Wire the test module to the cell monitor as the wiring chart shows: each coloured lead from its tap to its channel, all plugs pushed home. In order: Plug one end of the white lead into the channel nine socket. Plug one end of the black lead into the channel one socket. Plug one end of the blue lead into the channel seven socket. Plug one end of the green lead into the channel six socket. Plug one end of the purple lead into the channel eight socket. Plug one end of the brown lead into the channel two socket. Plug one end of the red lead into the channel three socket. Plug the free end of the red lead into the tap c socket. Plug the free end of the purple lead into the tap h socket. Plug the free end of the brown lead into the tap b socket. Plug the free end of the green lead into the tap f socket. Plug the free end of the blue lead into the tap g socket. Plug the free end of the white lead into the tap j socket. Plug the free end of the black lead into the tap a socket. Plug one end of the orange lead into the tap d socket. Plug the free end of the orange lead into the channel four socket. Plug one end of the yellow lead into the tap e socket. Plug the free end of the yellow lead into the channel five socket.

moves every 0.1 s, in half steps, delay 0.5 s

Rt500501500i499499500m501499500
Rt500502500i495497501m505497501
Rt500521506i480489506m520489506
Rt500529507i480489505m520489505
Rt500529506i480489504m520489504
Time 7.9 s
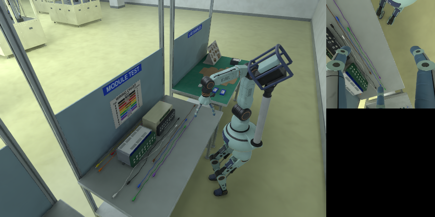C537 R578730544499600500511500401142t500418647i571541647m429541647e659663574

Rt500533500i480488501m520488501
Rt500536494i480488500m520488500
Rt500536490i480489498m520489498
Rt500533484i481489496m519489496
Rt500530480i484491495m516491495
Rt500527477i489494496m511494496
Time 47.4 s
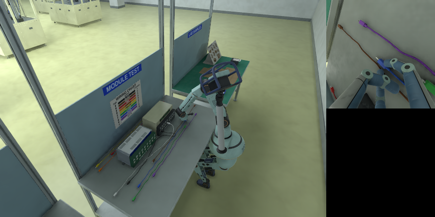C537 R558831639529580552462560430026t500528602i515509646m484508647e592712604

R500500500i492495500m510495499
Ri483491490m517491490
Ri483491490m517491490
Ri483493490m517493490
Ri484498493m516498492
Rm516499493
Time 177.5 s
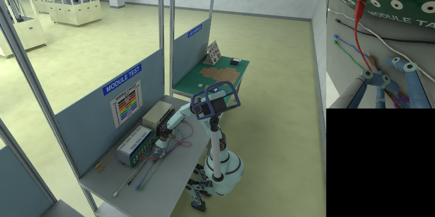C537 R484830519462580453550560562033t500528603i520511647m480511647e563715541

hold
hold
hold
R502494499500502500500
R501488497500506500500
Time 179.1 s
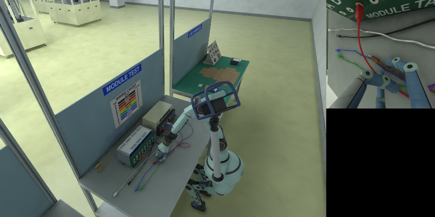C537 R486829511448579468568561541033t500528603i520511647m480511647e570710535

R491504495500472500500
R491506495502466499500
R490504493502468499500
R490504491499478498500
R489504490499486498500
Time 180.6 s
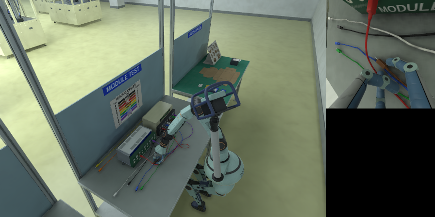C537 R481831505456580460559560554033t500528603i520511647m480511647e563714535

R500502500
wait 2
Ri500501500
hold
Rm509495500
Rm516491492
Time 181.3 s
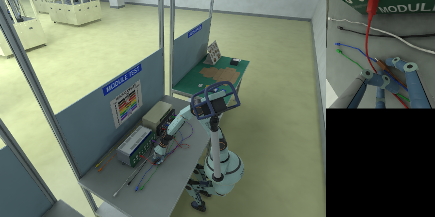C537 R480831505456580460559560554033t500528603i520511647m480511647e563714535

Ri488494498m517491491
Ri487493497m516491490
Rm513493492
Rm515495491
Rm513500493
Ri491495496m508504497
Rt500500498m505500497
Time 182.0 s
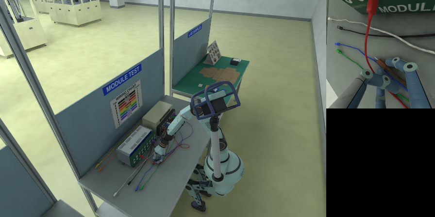C537 R480832505456580460559560554021t500528603i518510646m493503641e562714535

Ri497498498
hold
hold
hold
Rt500500501i509505503m489506510
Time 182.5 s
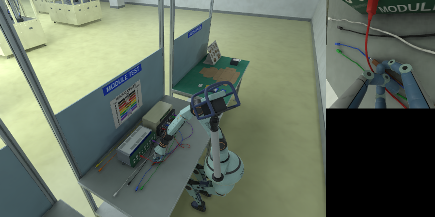C537 R480832505456580460559560554015t500528603i510506645m506497634e562714535

Rm485509512
Ri508504502m485509511
Rt500500501m486508506
Rm486508506
Rt500500499m485508506
Rt500500498m484509506
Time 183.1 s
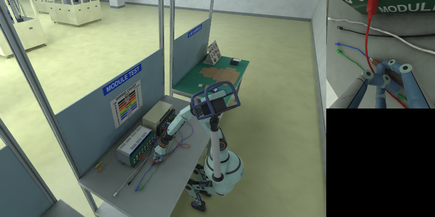C537 R480832505456580460559560554015t500528601i513508646m504498637e562714535

Rm485510504
Rm486511503
Rm487512503
Rt500500501m489512503
Rt500500502m492512503
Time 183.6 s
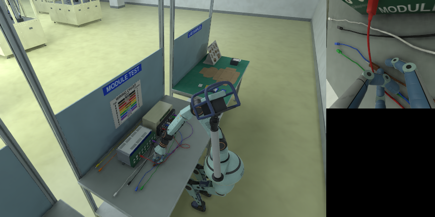C537 R480831505456580460559560554027t500528602i518510647m486507645e563714535

Rm495511504
Rm498510504
Rm501509503
R499490498m502509503
R499468498m502508502
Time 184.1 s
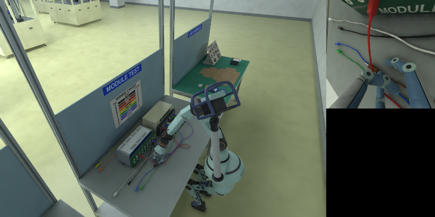C537 R480831505456580460559560554032t500528601i518510647m479511646e563714535

R499454494m501503500
R501452487m500494498
R503460477m499493498
R504472470m499494498
R501486478
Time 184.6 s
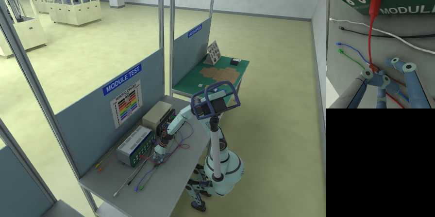C537 R480829505456580460559560554033t500528602i518510647m482517649e563714535

R500496491
hold
hold
R505516502500490500500
R511534506498480501500
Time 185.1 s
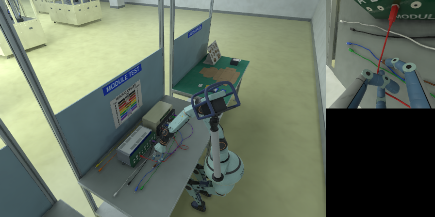C537 R481819500455580460559560554030t500528602i518510647m483511647e571710534

R510542509498478501500
R510538507500480500500
R508524503500486500500
R503508501
hold
hold
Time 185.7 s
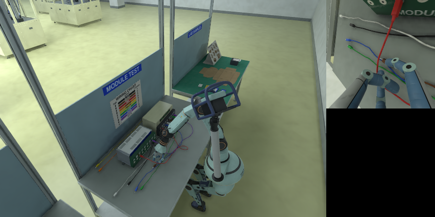C537 R482822500459580456555560558030t500528602i518510647m483511646e568711534

R495508498500496500500
R490514493500494500500
R488516488502496499500
R489512485
R493506490500498500500
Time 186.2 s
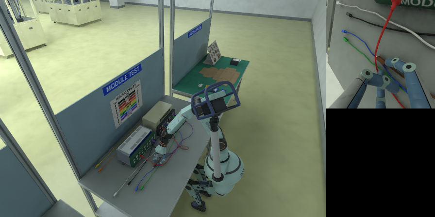C537 R484828501463580452549560563030t500528602i518510647m482511646e564713535

hold
hold
hold
R500502500
R498504501
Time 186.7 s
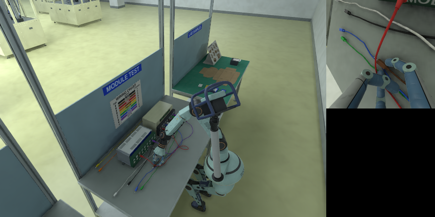C537 R482831498465580452547560565030t500528602i518510647m482511646e560716534

hold
hold
hold
hold
Ri492496500m508495501
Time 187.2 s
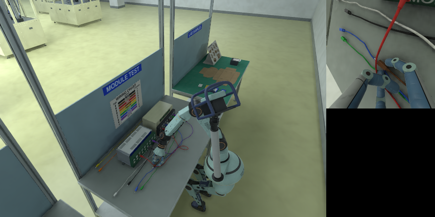C537 R481831498465580451546560565030t500528602i518510647m482511646e560716534

Ri483490491m516490491
Ri483490491m517490491
Ri483491489m517491489
Ri482495489m518495489
Ri481498489m519497489
Rt500500499m519499490
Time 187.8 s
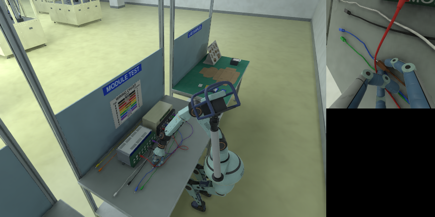C537 R481831498465580451546560565025t500528602i514508647m486509647e560716534

Rt500500498
hold
hold
hold
R505494517
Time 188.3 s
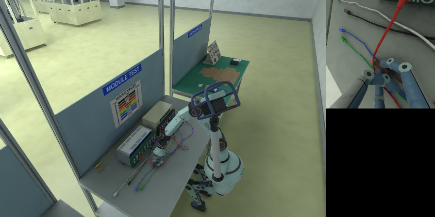C537 R481831498465580451546560565018t500528602i511501643m489501643e560716534

R509486535
R507486547
R504492549
R501492548
R501490548
R499478538
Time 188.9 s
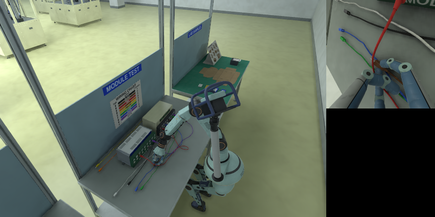C537 R482830501465580451546560565018t500528600i511501643m489501643e560716535

R498466525
R497458514
R496452506
R496456502
R498462501
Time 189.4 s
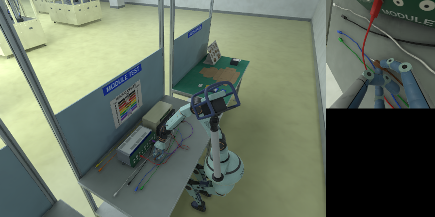C537 R483827513465580451546560565018t500528600i511501643m489501643e563715539

R498478501
hold
hold
hold
R497500493497516503500
